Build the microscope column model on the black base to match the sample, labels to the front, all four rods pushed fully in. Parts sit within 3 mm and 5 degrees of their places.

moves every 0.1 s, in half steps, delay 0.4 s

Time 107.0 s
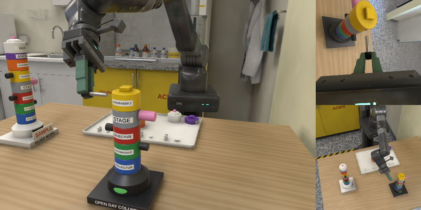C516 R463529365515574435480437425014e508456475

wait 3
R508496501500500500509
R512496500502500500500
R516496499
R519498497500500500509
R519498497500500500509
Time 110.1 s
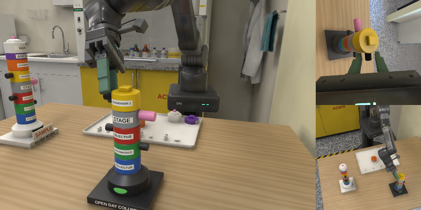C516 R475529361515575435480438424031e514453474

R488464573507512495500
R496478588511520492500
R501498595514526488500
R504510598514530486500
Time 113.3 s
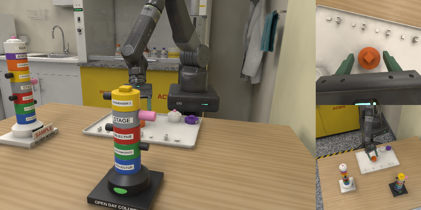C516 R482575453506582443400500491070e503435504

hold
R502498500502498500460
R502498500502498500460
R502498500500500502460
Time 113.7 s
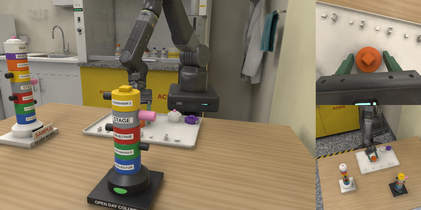C516 R482578453505582443400500491070e499439501

hold
R502498502500500500460
R502498502500500500490
R502494502500500500490
R502474502500500500490
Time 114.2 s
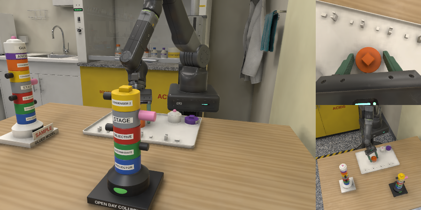C516 R482578452505582443400500490066e500439501

R502450498
R505430481500498500500
R504420460500494500500
R504420440500490500500
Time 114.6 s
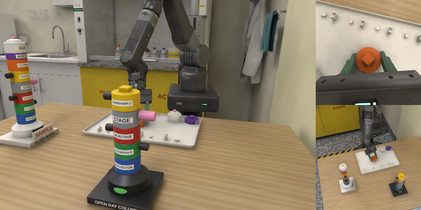C516 R482578453505582443400500491055e500439501

R504424424498486500500
R506430414498486502500
R504434412500486502500
R504438410500484500500
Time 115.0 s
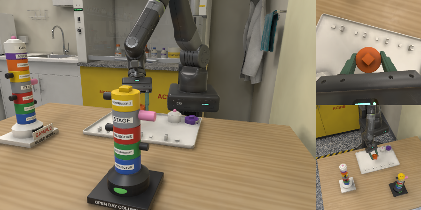C516 R482564448507582444401500488055e510431506

R505440408498484500500
R505444406498486500500
R507444406498486500500
R505446406498486500500
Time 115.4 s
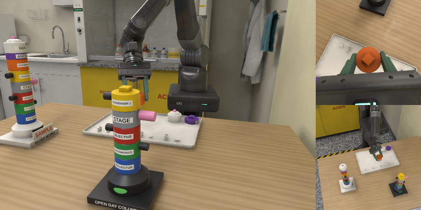C516 R483549430512582445403500478055e518428506

R505448406498486500500
R505450404498486500500
R505450404500484500500
R505452404500484500500
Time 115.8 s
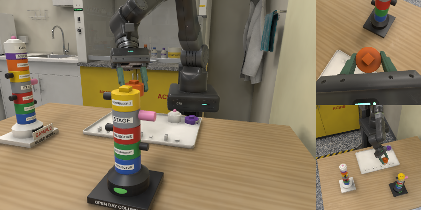C516 R484536408519582447406500466055e520431499

R506454402498486500500
R504458399498488500500
R506464402498488500500
R504484424
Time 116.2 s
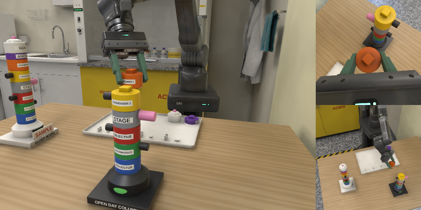C516 R485525387525582450410500455055e518439487

R502502452496496501500
R502502478
R503498494498500500500
hold
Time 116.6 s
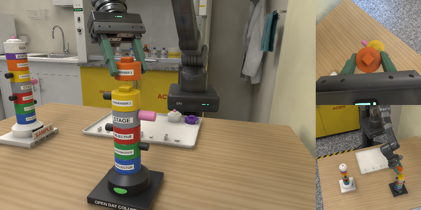C516 R486517364531583453416501446055e515455472

hold
R502502502
R500506502500502502500
R500510502
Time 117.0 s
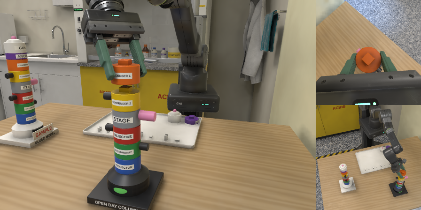C516 R486518357532582452417500445055e515462467

R502512502500500500500
R502516502
R502516502
hold
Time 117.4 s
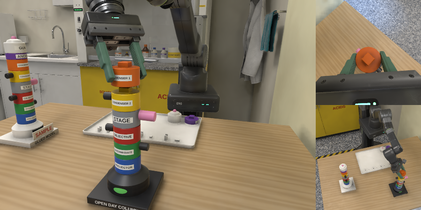C516 R485519357531582452416500446055e515462467

hold
R502502502
hold
R502502502500500500513
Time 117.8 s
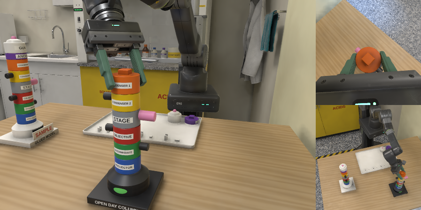C516 R485522357531582452416500446055e514463466

hold
hold
hold
hold
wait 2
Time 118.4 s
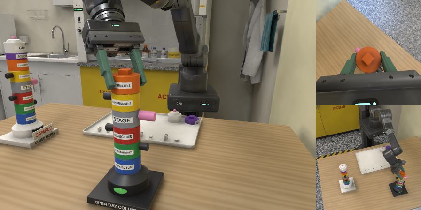C516 R485522357531582452416500446055e514463466

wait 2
R499468508500500500495
R493444517
R479450543
R468474570
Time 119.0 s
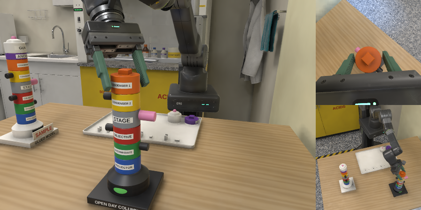C516 R485523357531582452416500446068e514463466

R477492592500498500500
R498508603500496500500
R512516603500496500500
R520522600502496500500
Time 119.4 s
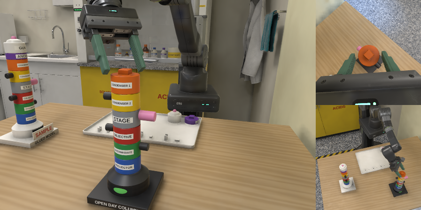C516 R483515362531582452416500446063e514458470

R527526599502496500500
R531528598502496500500
R533528598502496500500
R535530597500496500500
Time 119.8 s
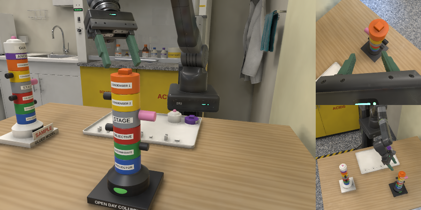C516 R481516383532582452417500444063e515443485

R538532593500496500500
R540534592502496500500
R542536590502496500500
R544538590
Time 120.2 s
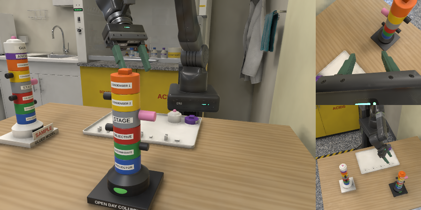C516 R487522405533582453419500442063e519432498

R547538589500496500500
R549538585
R549542583502496500500
R552544581502496500500
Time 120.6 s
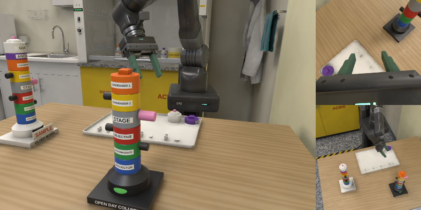C516 R495530425534582454420500440063e523425509

R555546576500496500500
R557548572500496500500
R562552569502496500500
R565556561502496498500
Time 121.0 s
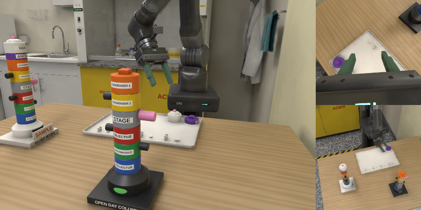C516 R506539444535582455422499438063e527421517

R570560546500496498500
R570562530
R555556511
R537546498
